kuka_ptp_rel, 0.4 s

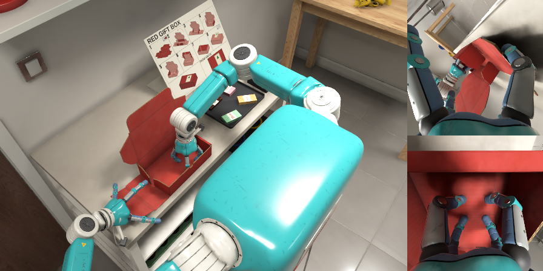R joints 85 31 -90 102 84 -72 -47, 389 -56 895, 0 0 -100, -72 70 0, 44, tips 0 -30 123, 31 0 122, 0 28 123, -29 0 123. L joints 22 68 -35 116 -60 50 112, 362 195 957, 2 -87 -49, 0 49 -87, 124, tips 0 65 123, 98 0 106, 0 -73 123, -100 0 105. Torso joints 482. Base. Camera -148 447 1901, 43 -48 -76, -76 -65 -2

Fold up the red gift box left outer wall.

R: GRIP(51.5)
R: SET_index({index_x -0.3, index_y 0.0, index_z 0.7})
R: SET_middle({middle_x 0.0, middle_y 5.3, middle_z 1.1})
R: SET_ring({ring_x -1.0, ring_y 0.0, ring_z 1.0})
L: PTP_REL {A1 1.10, A2 -1.44, A3 -0.68, A4 4.19, A5 -4.22, A6 -5.49, A7 1.38}
L: GRIP(123.6)
